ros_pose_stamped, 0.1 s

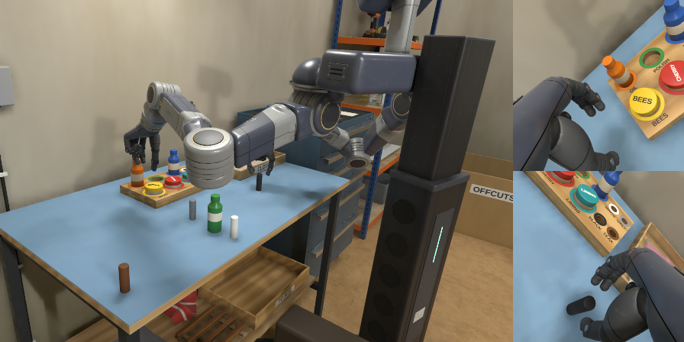R 434 81 76, 0 -1 -100, 84 54 0, 44, tips 15 17 124, 23 76 126, 6 76 125, -10 40 67, -21 39 60. L 456 478 153, 0 1 -100, -98 -19 -1, 56, tips 15 -11 124, 24 -82 125, 7 -82 125, -10 -40 66, -21 -39 60. Base. Camera -520 827 501, 75 -57 -33, -59 -81 7
right_pose: {position: {x: 0.4342, y: 0.0814, z: 0.0759}, orientation: {x: 0.480, y: 0.877, z: -0.001, w: 0.003}}
right_gripper: {position: 0.0438}
right_thumb: {thumb_x: 0.0148, thumb_y: 0.0173, thumb_z: 0.1241}
right_index: {index_x: 0.0235, index_y: 0.0760, index_z: 0.1257}
right_middle: {middle_x: 0.0064, middle_y: 0.0762, middle_z: 0.1248}
right_ring: {ring_x: -0.0101, ring_y: 0.0402, ring_z: 0.0666}
right_little: {little_x: -0.0214, little_y: 0.0388, little_z: 0.0600}
left_pose: {position: {x: 0.4559, y: 0.4778, z: 0.1530}, orientation: {x: -0.771, y: 0.637, z: 0.000, w: 0.004}}
left_gripper: {position: 0.0557}
left_thumb: {thumb_x: 0.0150, thumb_y: -0.0112, thumb_z: 0.1243}
left_index: {index_x: 0.0241, index_y: -0.0816, index_z: 0.1254}
left_middle: {middle_x: 0.0066, middle_y: -0.0822, middle_z: 0.1251}
left_ring: {ring_x: -0.0096, ring_y: -0.0400, ring_z: 0.0655}
left_little: {little_x: -0.0212, little_y: -0.0386, little_z: 0.0598}
base: {forward: 0.0000, left: 0.0000, turn_left: 0.000}

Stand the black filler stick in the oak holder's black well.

right_pose: {position: {x: 0.4342, y: 0.0809, z: 0.0740}, orientation: {x: 0.480, y: 0.877, z: -0.001, w: 0.002}}
right_gripper: {position: 0.0441}
right_thumb: {thumb_x: 0.0150, thumb_y: 0.0178, thumb_z: 0.1241}
right_index: {index_x: 0.0234, index_y: 0.0756, index_z: 0.1250}
right_middle: {middle_x: 0.0065, middle_y: 0.0764, middle_z: 0.1248}
right_little: {little_x: -0.0210, little_y: 0.0388, little_z: 0.0601}
left_gripper: {position: 0.0562}
left_thumb: {thumb_x: 0.0152, thumb_y: -0.0115, thumb_z: 0.1242}
left_index: {index_x: 0.0240, index_y: -0.0818, index_z: 0.1254}
left_middle: {middle_x: 0.0066, middle_y: -0.0823, middle_z: 0.1251}
left_ring: {ring_x: -0.0096, ring_y: -0.0400, ring_z: 0.0651}
left_little: {little_x: -0.0210, little_y: -0.0386, little_z: 0.0598}
